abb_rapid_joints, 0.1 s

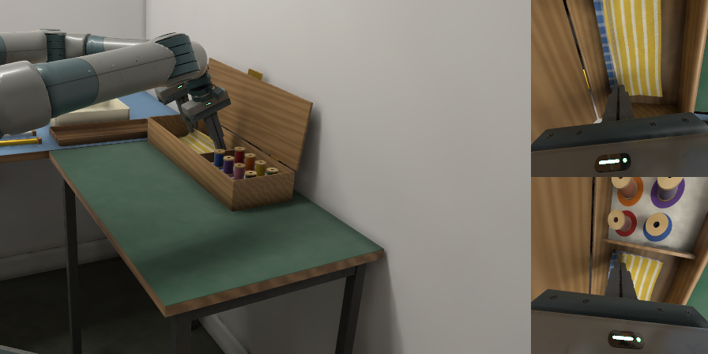R joints 99 -11 -114 55 -89 66 -21, 768 143 813, 37 -1 -93, -93 1 -37, 2. L joints 82 46 -81 86 70 -76 -49, 769 337 814, 38 -1 -93, -93 1 -38, 2. Torso joints 567. Base. Camera -29 -1290 1382, 52 77 -37, 84 -53 8
T_ROB_R: MoveAbsJ [98.9,-10.9,-113.9,55.2,-89.1,65.6,-20.7], vmax, fine, tool0;
T_ROB_R: g_MoveTo 1.9;
T_ROB_L: MoveAbsJ [82.2,46.2,-81.2,86.5,70.1,-75.6,-49.5], vmax, fine, tool0;
T_ROB_L: g_MoveTo 1.9;
Set_torso [566.8];
Set_base [0.0,0.0,0.0];

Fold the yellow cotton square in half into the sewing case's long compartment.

T_ROB_R: MoveAbsJ [98.8,-11.1,-113.8,54.8,-89.0,65.7,-20.9], vmax, fine, tool0;
T_ROB_R: g_MoveTo 15.9;
T_ROB_L: MoveAbsJ [82.2,46.2,-81.1,86.3,70.2,-75.5,-49.5], vmax, fine, tool0;
T_ROB_L: g_MoveTo 15.9;
